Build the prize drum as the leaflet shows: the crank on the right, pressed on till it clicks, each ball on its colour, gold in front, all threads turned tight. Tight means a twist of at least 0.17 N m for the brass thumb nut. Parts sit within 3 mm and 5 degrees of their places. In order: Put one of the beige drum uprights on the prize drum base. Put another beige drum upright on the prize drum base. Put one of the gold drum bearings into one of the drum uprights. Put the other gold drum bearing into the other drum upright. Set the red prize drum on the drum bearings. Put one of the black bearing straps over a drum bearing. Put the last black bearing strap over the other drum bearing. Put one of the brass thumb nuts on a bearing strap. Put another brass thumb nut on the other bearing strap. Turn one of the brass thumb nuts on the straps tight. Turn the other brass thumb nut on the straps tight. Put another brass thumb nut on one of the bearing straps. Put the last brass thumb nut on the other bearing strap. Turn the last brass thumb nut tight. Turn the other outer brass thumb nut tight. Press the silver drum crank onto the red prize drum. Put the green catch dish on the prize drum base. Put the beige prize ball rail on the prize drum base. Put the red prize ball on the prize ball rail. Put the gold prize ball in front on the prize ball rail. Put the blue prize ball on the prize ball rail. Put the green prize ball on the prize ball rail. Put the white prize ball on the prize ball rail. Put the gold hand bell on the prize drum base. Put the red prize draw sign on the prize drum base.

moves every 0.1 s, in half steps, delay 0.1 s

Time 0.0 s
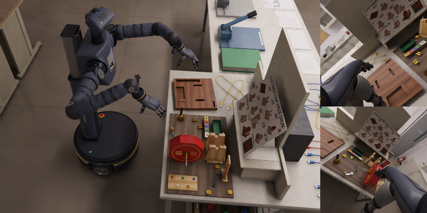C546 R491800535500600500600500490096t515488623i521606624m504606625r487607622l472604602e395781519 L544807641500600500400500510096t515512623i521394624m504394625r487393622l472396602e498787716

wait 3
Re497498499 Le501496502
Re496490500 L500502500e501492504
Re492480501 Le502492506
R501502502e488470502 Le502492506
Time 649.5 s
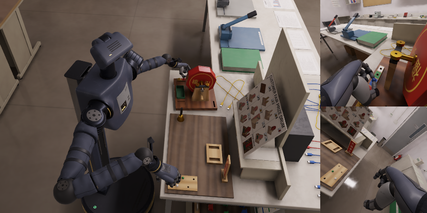C546 R511797431500600500600500493046t515505625i515588625m506544574r490540566l479539559e415757396 L553860678541584465435500424003t518467606i519442608m507455565r490458558l478459552e446816636

L512516508
hold
hold
hold
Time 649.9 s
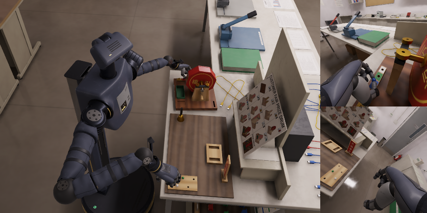C546 R511797431500600500600500493046t515505625i515588625m506544574r490540566l479539559e415757396 L555863679543584466437501423003t518467606i519442608m507455565r490458558l478459552e450818636

L500500500500498500500
hold
Lt501496498i500504499
hold
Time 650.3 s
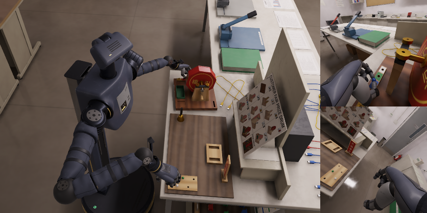C546 R511797431500600500600500493046t515505625i515588625m506544574r490540566l479539559e415757396 L555863679543584466438501422003t518467606i519442608m507455565r490458558l478459552e450818635

hold
L498506501
L498514501
L498520501
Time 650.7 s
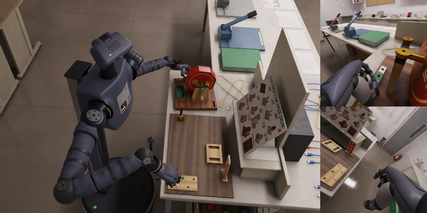C546 R511797431500600500600500493046t515505625i515588625m506544574r490540566l479539559e415757396 L554864680543584466437501422003t518466606i518442608m507455565r490458558l478459552e450818635

L499522498
L499516498501500502500
L500510500
hold
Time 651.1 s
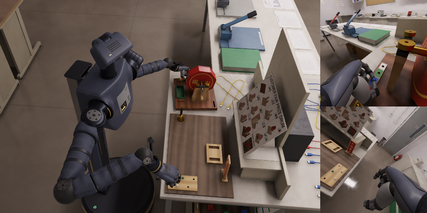C546 R511797431500600500600500493046t515505625i515588625m506544574r490540566l479539559e415757396 L554868679542584467437500422003t518466606i518442608m507455565r490458558l478459552e451819634

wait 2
Lt500498499i500502499
Lt500501500i500501500
Lt500502500i500498500
Lt500503501i500497500
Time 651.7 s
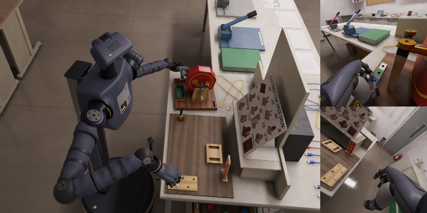C546 R511797431500600500600500493046t515505625i515588625m506544574r490540566l479539559e415757396 L554869679542584467438500422004t518467607i518442608m507455565r490458558l478459552e451819634

Lt500504501i499496500
Lt500506501i499492500m500501502r500500502l500500502
Lt499505500i499493499m500501505r500501504l501502503
Li500494499m500501507l501502503
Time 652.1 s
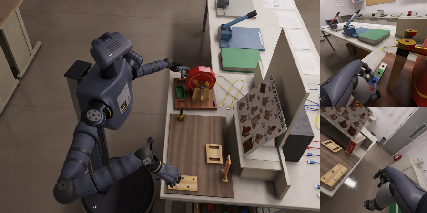C546 R511797431500600500600500493046t515505625i515588625m506544574r490540566l479539559e415757396 L554869679542584467438500422012t518473607i517436608m507456566r490458559l478459553e451819634

Lt499502499i500498500m500500506r500500504l500501502
Lt499501499i500501500m500500504r500499503l500500502
Lt499500499i500501500r500500502l500500502
L500498500t500498500r500500502
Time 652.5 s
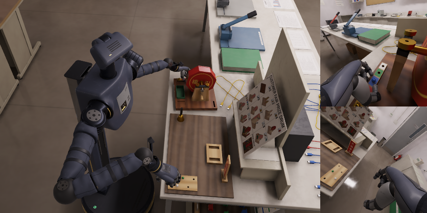C546 R511797431500600500600500493046t515505625i515588625m506544574r490540566l479539559e415757396 L554869679542584467438500422015t517475606i517433608m507457573r490459563l478460556e451819634

L500496500m500500501l500500502
L498496501r500501502
L500496500l500500502
L500498500
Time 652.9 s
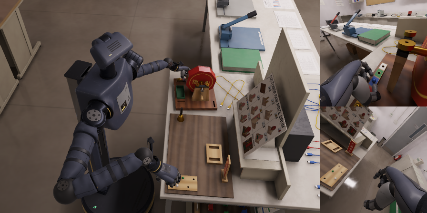C546 R511797431500600500600500493046t515505625i515588625m506544574r490540566l479539559e415757396 L554868679542584467438500422013t517473606i517433608m507457574r490459566l478461558e451819635

hold
hold
L500492500
L500482500
L499464503
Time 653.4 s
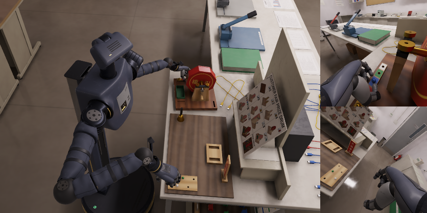C546 R511797431500600500600500493046t515505625i515588625m506544574r490540566l479539559e415757396 L554867679542584467438501422013t517473606i517433608m507457574r490460566l478461559e450818635

L495446504
L485432495500504500500
L474424482501506502500
L463422463503508501500
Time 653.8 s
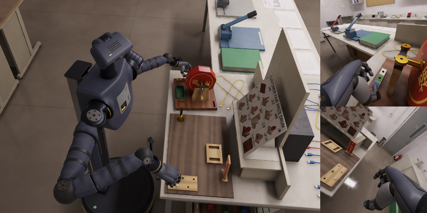C546 R511797431499600500600501493046t515505625i515588625m506544574r490540566l479539559e415757396 L553856679542584466437501423013t517473606i517433608m507457574r490460566l478461559e447816637

L456424446503512501500
L454424438501512502500
L454424438501514504500
L455430436501514504500
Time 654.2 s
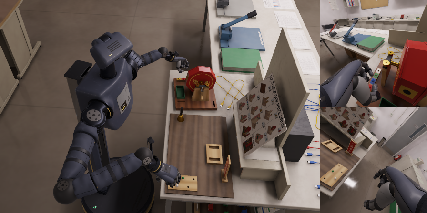C546 R511797431500600500600500493046t515505625i515588625m506544574r490540566l479539559e415757396 L544839669539586465432501427013t517473606i517433608m507457574r490460566l478461559e435812636

L462438431503516503500
L475456420505522502500
L487476409505528502500
L501494399507532502500
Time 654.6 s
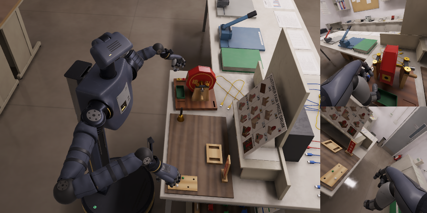C546 R511797431500600500600500493046t515505625i515588625m506544574r490540566l479539559e415757396 L535826653532588464423502436013t517473606i517433608m507457574r490460566l478461559e426808635

L510506396510536503500
L514510393511536502500
L514510393511536502500e521496518
L513510391510536503500
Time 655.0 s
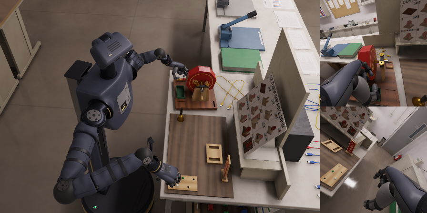C546 R511797431500600500600500493046t515505625i515588625m506544574r490540566l479539559e415757396 L536826630521591465409505458013t517473606i517433608m507457574r490460566l478461559e427808636

L513510391510536503500
L513510391511536500500
L513510391511536500500
L511510391511536502500
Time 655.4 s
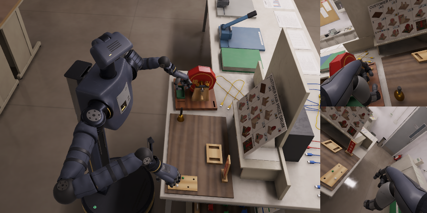C546 R511797431500600500600500493046t515505625i515588625m506544574r490540566l479539559e415757396 L539829606510594468401506485013t517473606i517433608m507457574r490460566l478461559e436808641

L511508391510536503500
L513508391510536503500
L513510391510536503500
L509514392509532501500
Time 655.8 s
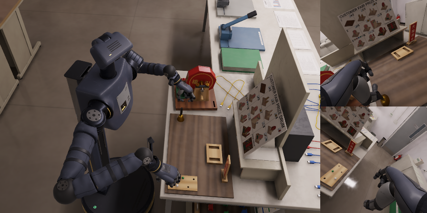C546 R511797431500600500600500493046t515505625i515588625m506544574r490540566l479539559e415757396 L541831582500597475401504513013t517473606i517433608m507457574r490460566l478461559e456810645

L503518394508530499500
L497524394508528499500
L493530394506524498500
L490532393505522496500
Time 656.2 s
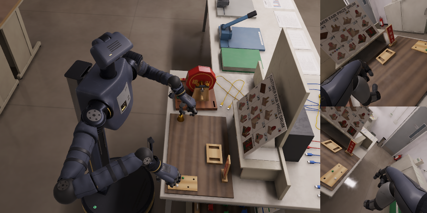C546 R511797431500600500600500493046t515505625i515588625m506544574r490540566l479539559e415757396 L542836556495599484408501538013t517473606i517433608m507457574r490460566l478461559e480818634

L488532393505522496500
L489534395505522496500
L490534397503522497500
L490534397503520497500
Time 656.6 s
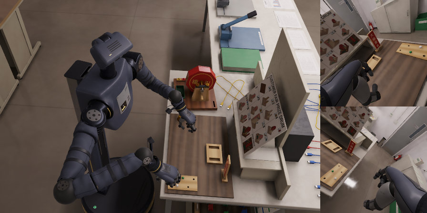C546 R511797431500600500600500493046t515505625i515588625m506544574r490540566l479539559e415757396 L540843536495599489414502552013t517473606i517433608m507457574r490460566l478461559e486825620

L489534395505520496500
L489534395505522496500
L489532395505522496500
L490532397505520496500
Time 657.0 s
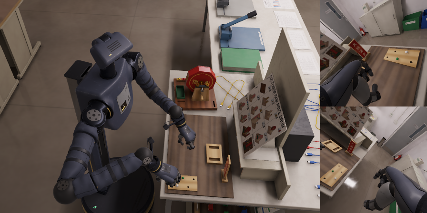C546 R511797431500600500600500493046t515505625i515588625m506544574r490540566l479539559e415757396 L538851512496600494424501565013t517473606i517433608m507457574r490460566l478461559e492829602

L488534398503520497500e530496427
L487534402503520497500e540486434
L491530412503518497500e530486436
L495522434503514497500
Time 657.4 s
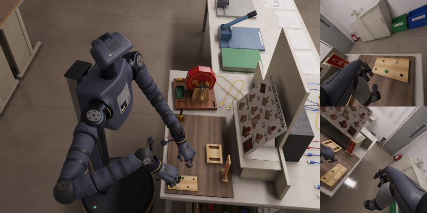C546 R511797431500600500600500493046t515505625i515588625m506544574r490540566l479539559e415757396 L535858490498600499435500576013t517473606i517433608m507457574r490460566l478461559e499829585

L495514457501510497500
L497506480
hold
hold
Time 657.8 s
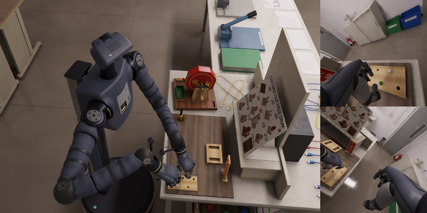C546 R511797431500600500600500493046t515505625i515588625m506544574r490540566l479539559e415757396 L534862479500600501442499581013t517473606i517433608m507457574r490460566l478461559e501827576

hold
hold
L503510501
L503522501
